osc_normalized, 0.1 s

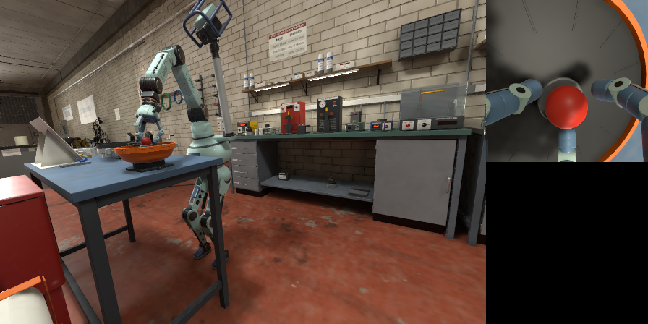R 495 276 978, 32 17 -93, 82 -54 18, 52, tips 0 -34 147, 29 17 147, -30 17 146. Base. Camera 892 1106 1008, -77 -61 -18, -61 79 -7

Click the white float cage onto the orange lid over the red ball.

[-0.022, -0.010, 0.049, 0.000, 0.000, 0.000, 0.27, 0.000, 0.000, 0.000, 0.000, 0.000, 0.000, 0.000, 0.000, 0.000, 0.000, 0.000, 0.000]
